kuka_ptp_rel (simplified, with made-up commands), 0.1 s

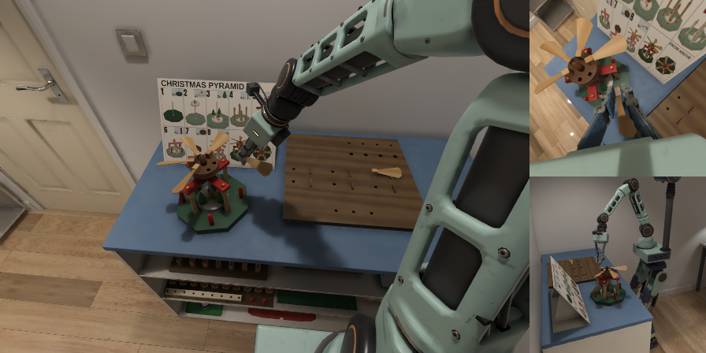R joints 16 17 38 116 19 28 -56, 492 239 217, 25 43 -87, 86 -52 -1, 13. Torso joints 406. Base. Head 5 48. Camera -2 142 680, 67 6 -74, 9 -100 0

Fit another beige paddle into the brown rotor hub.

PTP_REL {A1 -5.27, A2 -2.37, A3 -2.13, A4 0.52, A5 -2.95, A6 -0.98, A7 9.32}
GRIP(0.2)
